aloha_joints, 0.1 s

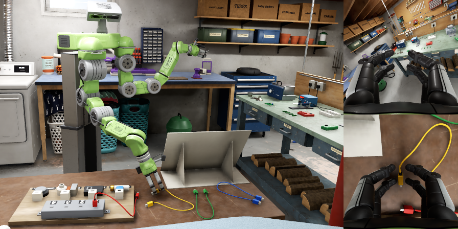R joints 34 -23 76 37 42 -85 50, 519 -403 28, 42 6 -90, 44 -89 15, 21, tips 18 -19 147, 18 18 146, -18 18 146, -18 -18 146. L joints 40 4 78 69 139 81 -133, 496 641 586, 54 83 -10, 71 -52 -48, 29, tips 18 23 147, 18 -23 146, -18 -23 146, -18 23 146. Torso joints 770. Base. Camera 916 -1625 726, -26 93 -26, 96 28 4
[0.700, 0.078, 1.360, 1.203, 2.422, 1.413, -2.322, 0.23, 0.018, 0.023, 0.147, 0.018, -0.023, 0.146, -0.018, -0.023, 0.146, -0.018, 0.023, 0.146, 0.586, -0.398, 1.330, 0.645, 0.731, -1.481, 0.877, 0.16, 0.018, -0.019, 0.147, 0.018, 0.018, 0.146, -0.018, 0.018, 0.146, -0.018, -0.018, 0.146, 0.770, 0.000, 0.000, 0.000]

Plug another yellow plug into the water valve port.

[0.701, 0.078, 1.360, 1.203, 2.422, 1.413, -2.322, 0.23, 0.018, 0.023, 0.147, 0.018, -0.023, 0.146, -0.018, -0.023, 0.146, -0.018, 0.023, 0.146, 0.584, -0.390, 1.320, 0.641, 0.726, -1.469, 0.873, 0.18, 0.018, -0.019, 0.147, 0.018, 0.019, 0.146, -0.018, 0.019, 0.146, -0.018, -0.019, 0.146, 0.770, 0.000, 0.000, 0.000]
